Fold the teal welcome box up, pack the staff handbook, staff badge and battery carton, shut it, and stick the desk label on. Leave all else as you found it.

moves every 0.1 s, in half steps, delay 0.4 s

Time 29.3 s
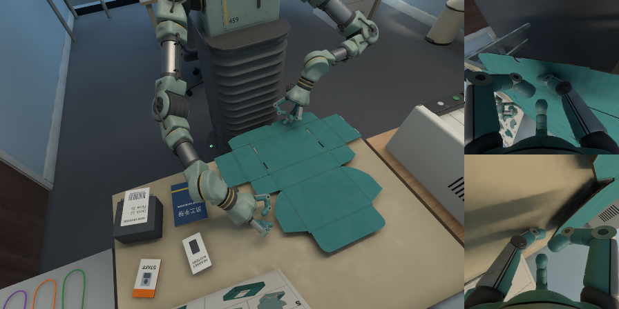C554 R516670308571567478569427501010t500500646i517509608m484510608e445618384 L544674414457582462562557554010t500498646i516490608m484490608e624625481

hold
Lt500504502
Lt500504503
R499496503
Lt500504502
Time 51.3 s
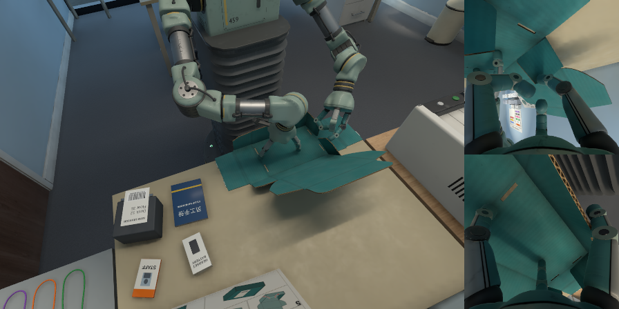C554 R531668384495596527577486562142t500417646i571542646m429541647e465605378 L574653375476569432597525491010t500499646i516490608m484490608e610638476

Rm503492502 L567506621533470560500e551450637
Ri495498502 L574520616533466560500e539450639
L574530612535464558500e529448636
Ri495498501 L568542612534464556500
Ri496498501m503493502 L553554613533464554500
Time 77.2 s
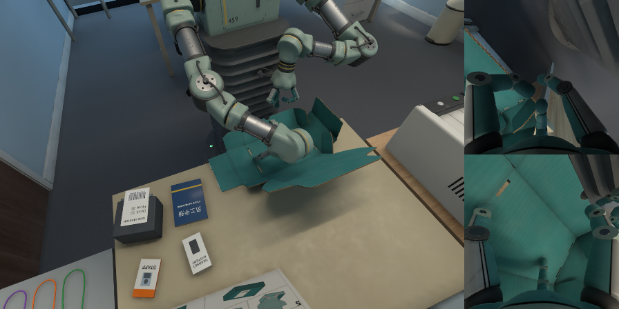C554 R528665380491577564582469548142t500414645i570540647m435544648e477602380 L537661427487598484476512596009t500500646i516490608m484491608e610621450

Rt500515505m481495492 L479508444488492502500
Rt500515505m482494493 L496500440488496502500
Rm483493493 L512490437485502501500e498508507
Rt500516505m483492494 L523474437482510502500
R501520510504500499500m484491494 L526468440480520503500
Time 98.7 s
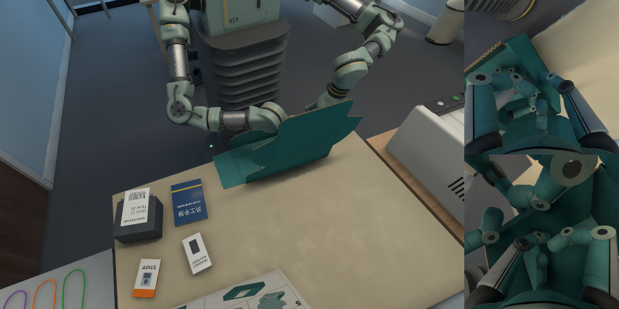C554 R563667389570568522456565437016t500510641i516509608m484510609e453627390 L569658390486599495594515530013t500506649i516490608m483490608e621602448

Rt500480510 Lt500485492
Rt500482509 Lt500484492
L488506502t500484491
Rt500483508 L490512501t500483490
R508494510t500482508 L491520503t500482489
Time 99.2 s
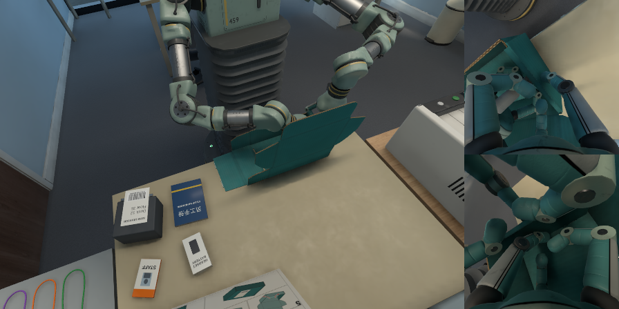C554 R565666389570568522456564437014t500507643i516509608m484510609e455627390 L569658390486599495594514530013t500506650i516490608m483490608e621602448

R504496507 L491524503t500482490
R500498506t500481508 L490528501
R498500505 L487532500t500486492
R498500505t500480508 L485530501t500488493
Rt500479508 Lt500489494
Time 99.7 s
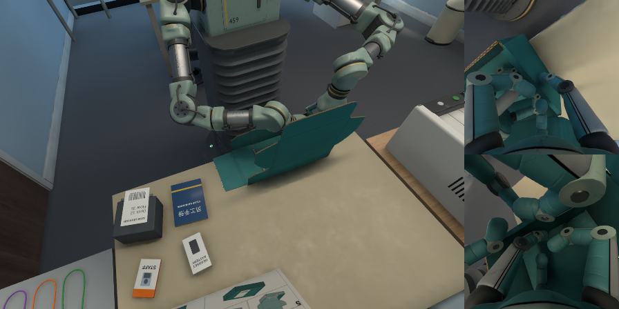C554 R565667389570568522456564437012t500505645i516509608m484510609e455627390 L570659391487599495594514530011t500502647i516490608m483490608e621603449

Rt500479507 Li500502501m500501500
Lt500490495i500503501m500502500
Lt500491496
Rt500483507 Li500504501
Lt500492497m500503501
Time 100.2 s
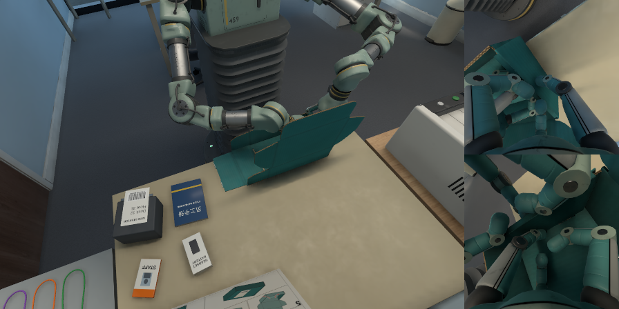C554 R564667388570568521456564437010t500501646i516509608m484510609e454627390 L571661391486599495594515530013t500496644i516489608m483489608e622604450

Lt500492497i500504502
Rt500484507 L484528501t500492497i499504502
Rt500485507 L486532503t500492496i499504502
L486534503t500492496
Rt500485506 L486536503
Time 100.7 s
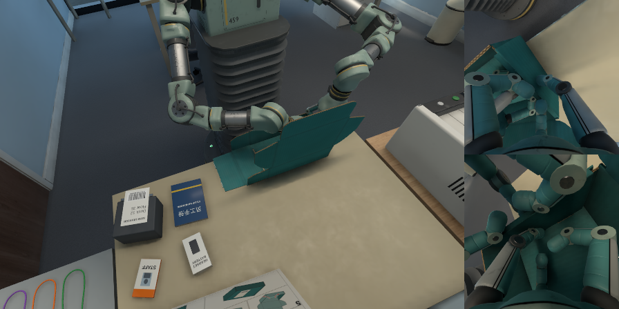C554 R563668388570568521456564437010t500498647i516509608m484510609e454627390 L571661391485599495594516530011t500498645i517489607m484490608e622604450

Rt500485506
Rt500486506 Li499504501
R507494508 Lm500501502
hold
Rt500486506 Li498504501
hold
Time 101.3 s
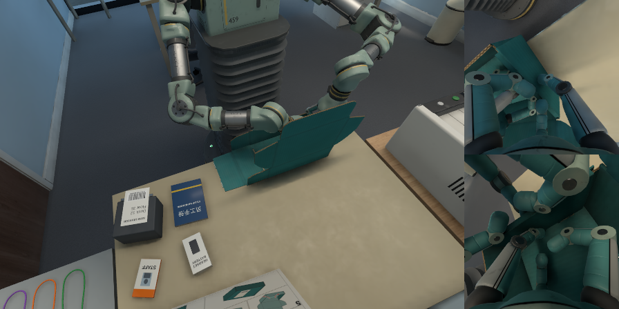C554 R563667388570569521456564437010t500499647i516509608m484510609e454627390 L571661391485599495594516530009t500500647i517491608m484491608e621604450

Lm499500502
R508496506 L488530502
R514498504 L489522499i498504502
R515498506t500486505 L489514499
R515498512 L489506498
R512498517 L489502499i497503500
R510498522 L487504506
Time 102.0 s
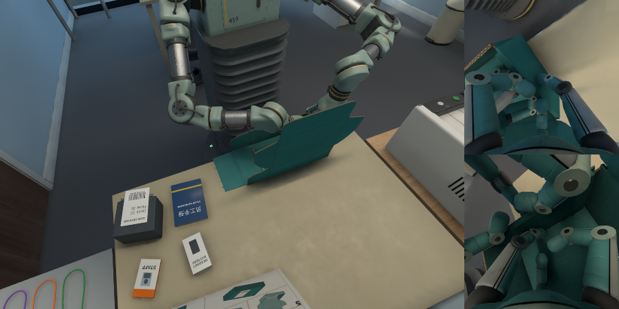C554 R564667388570569521456564437009t500500647i516509608m484510609e454627390 L570661391485599494594516530009t500500647i517491608m484491608e621604450

R502496525 L487504513i498502500m500499499
R489494525t500485507 L485504518t500490494i499501500
R486492522 L489506523i499501500
R489492517 L498508524t500490494i499500499m500500499
R475474507 L505506520
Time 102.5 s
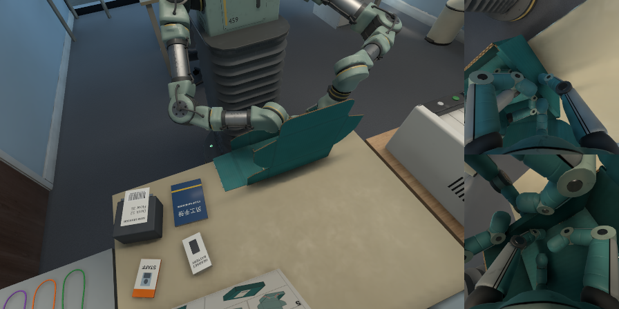C554 R564667389570568521456565437009t500500646i516509608m484510609e454627390 L570660391486599496594515530008t500501648i515493610m483491610e621603449

R446448495502500499500t500489504 L507502514i500500499
R413424487505504502500t500492503 L508494510
R389414483511510507500t500502499e401458481 L510484509
R376422483520522510500t500511496 L511458507501492502500i502499500
R367436482530536515500t500512495 L513424506501476504500t500505503e520458504
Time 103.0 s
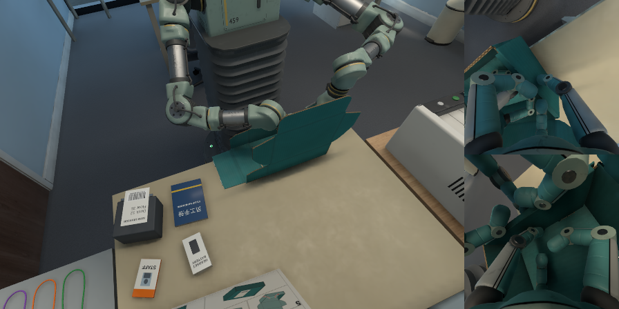C554 R562667391570568522456565437012t500496649i516509608m484510609e451628391 L570661394485599495594515530008t500499646i514492609m483490608e623604451

R363456481543554519500 L505410502505450509500t500508505
R363468481555572524500 L490418497509424514500t500508504
R364478479563588523500 L470438491514402516500
R366484472567596522500 L451456487518392515500
R368492461566602520500 L435468484522386514500
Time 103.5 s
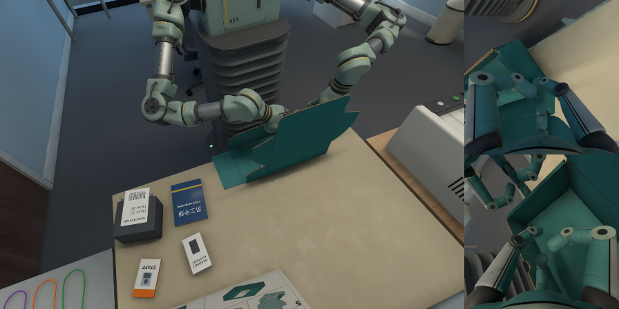C554 R542653388569569521448568448012t500496649i516509608m484510609e432621388 L572656395485599495593516533014t500492642i516491608m483490608e625600453

R371496451563606517500 L425476483523386513500
R376500439557610512500 L425482483525384512500e464474445
R383502430553612507500 L429488484525384512500e464480449
R401510415544610504500 L438494485525384512500
R426518401537602502500 L447502486524384515500
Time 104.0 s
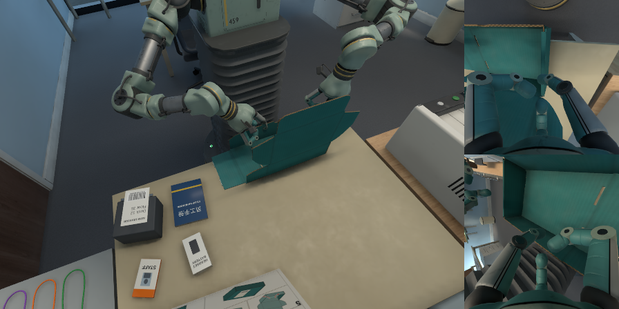C554 R515649383568573511426566513010t500499647i516509608m484510609e409618396 L567644393480598492556518581009t500500646i516491608m483490608e626591449

R459530385526588502500 L456512488524386515500
R487540375516572503500 L464524489522386516500
R504538395510550503500 L469534489522386516500
R507524434503528503500 L471544491522384516500e483526489
L474552492521384518500
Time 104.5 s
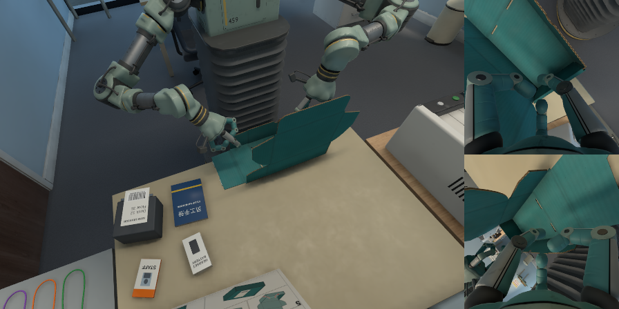C554 R495650369564576491454548574010t500499647i516509608m484510609e394615406 L554642390478597492488505599009t500500646i516491608m483490608e620586440

L477558493522386520500
L484548495517408518500
L491532499510440511500
hold
R503498501
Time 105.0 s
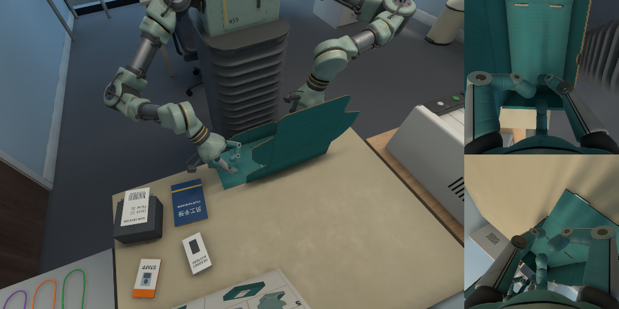C554 R492657349556579474487539591010t500499647i516509608m484510609e401620403 L546649387475596489418485556009t500500646i516491608m483490608e617588437

L501498502
hold
hold
hold
R499496504 L501496504
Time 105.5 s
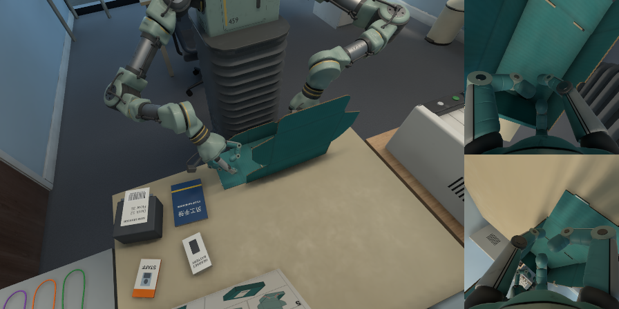C554 R492657349556579474487539591010t500499647i516509608m484510609e401620403 L544656386473595485404476517009t500500646i516491608m483490608e616592437

hold
L502496506
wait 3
R506500487 L501524502
R514504472 L499550503
R522508461 L497574503500498500500
R526510457500498500500 L496580501
